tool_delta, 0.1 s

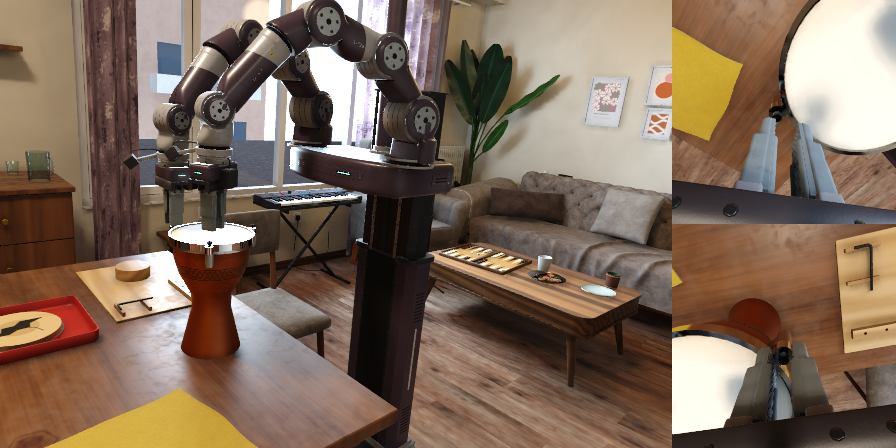R -350 284 1061, 1 100 0, -64 1 77, 18. L -228 252 931, 0 100 1, 37 -1 93, 18. Base. Camera 575, 2 24 97, 100 -8 0

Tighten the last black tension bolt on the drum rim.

R500500500500500498500 L504494501500500448500 B500500500
